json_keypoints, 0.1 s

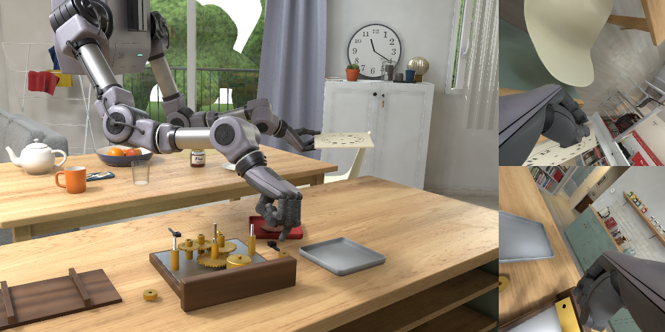R 651 -526 947, 6 -24 -97, 98 -18 10, 0, tips 21 44 80, 20 47 124, 5 43 75, -11 40 66, -27 38 59. L 626 349 998, 86 46 22, -19 -11 97, 0, tips 15 -40 124, 21 -52 125, 5 -53 125, -11 -54 121, -29 -52 108. Base. Camera 797 -1425 1301, -22 95 -23, 97 24 2
{"right": {"points": [644.5, -497.4, 1063.0, 641.5, -524.0, 945.6, 661.1, -527.6, 947.6], "thumb": [21.4, 44.0, 80.2], "index": [20.4, 47.0, 124.1], "middle": [5.0, 43.4, 74.5], "ring": [-11.3, 39.8, 66.2], "little": [-27.0, 37.5, 59.3]}, "left": {"points": [522.8, 292.8, 971.6, 623.7, 347.4, 1008.1, 627.6, 349.6, 988.6], "thumb": [15.0, -40.0, 123.7], "index": [20.8, -52.0, 125.1], "middle": [5.0, -53.1, 124.5], "ring": [-11.3, -53.6, 121.2], "little": [-29.2, -52.4, 107.8]}, "base": [0.0, 0.0, 0.000]}

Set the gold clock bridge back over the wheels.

{"right": {"points": [648.8, -491.9, 1044.1, 650.6, -522.1, 927.5, 670.4, -523.7, 930.0], "thumb": [21.3, 43.9, 80.2], "index": [20.3, 47.1, 124.1], "middle": [5.0, 43.2, 75.3], "ring": [-11.2, 39.7, 66.7], "little": [-27.0, 37.6, 59.3]}, "left": {"points": [523.3, 293.0, 971.9, 624.0, 347.8, 1008.8, 628.0, 349.9, 989.3], "thumb": [26.2, -88.2, 88.7], "index": [17.9, -23.2, 107.6], "middle": [5.0, -39.8, 117.6], "ring": [-11.4, -47.8, 118.9], "little": [-29.9, -50.8, 107.5]}}
